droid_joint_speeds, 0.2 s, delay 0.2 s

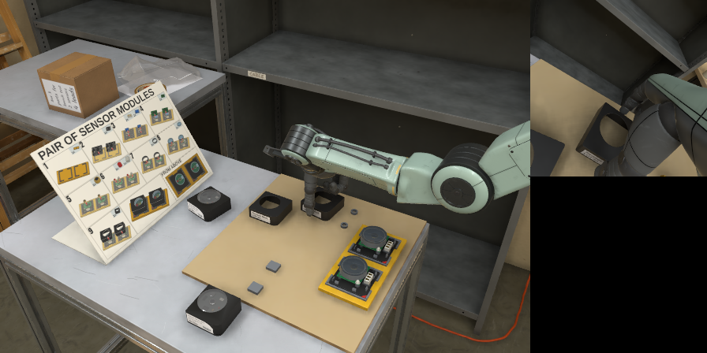R joints 16 37 52 -37 -91 93, 648 -292 42, 0 0 -100, -33 -94 0, 62, tips 20 1 149, 20 112 150, 8 52 90, -13 48 80. Torso joints 832. Base. Camera 416 696 829, 30 -76 -58, -94 -34 -3

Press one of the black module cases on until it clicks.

[0.00, 0.00, -0.01, 0.00, 0.00, 0.00, 0.53, 0.000, 0.024, 0.000, 0.000, -0.026, 0.000, 0.000, 0.000, 0.000, 0.000, 0.000, 0.000, 0.000, 0.000, 0.000, 0.00]
